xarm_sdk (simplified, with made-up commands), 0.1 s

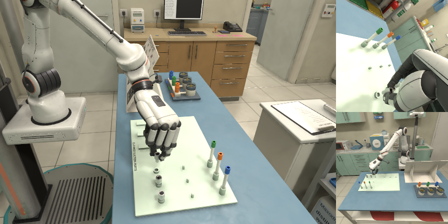R 506 -429 81, -16 -21 -96, 65 -76 6, 2, tips 22 50 176, 23 84 178, 10 64 90, -14 60 80, -31 59 72. Base. Camera 440 -939 541, 15 84 -52, 99 -16 4
arm.set_servo_cartesian([506.0, -428.9, 80.7, 176.6, 15.3, 39.6])
arm.set_gripper_position(14)
arm.move_thumb(21.5, 50.3, 176.5)
arm.move_index(22.7, 83.8, 178.1)
arm.move_middle(9.6, 64.0, 89.8)
arm.move_ring(-13.9, 60.2, 79.7)
arm.move_little(-31.1, 59.2, 72.0)
base.move(0.0, 0.0, 0.0)

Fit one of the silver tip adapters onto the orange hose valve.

arm.set_servo_cartesian([517.2, -398.7, 90.2, 176.6, 15.3, 39.6])
arm.set_gripper_position(0)
arm.move_thumb(22.5, 61.8, 173.3)
arm.move_index(23.8, 73.3, 174.4)
arm.move_middle(9.5, 63.5, 89.9)
arm.move_ring(-14.1, 60.5, 79.4)
arm.move_little(-30.4, 59.0, 72.6)
base.move(0.0, -0.1, 0.0)
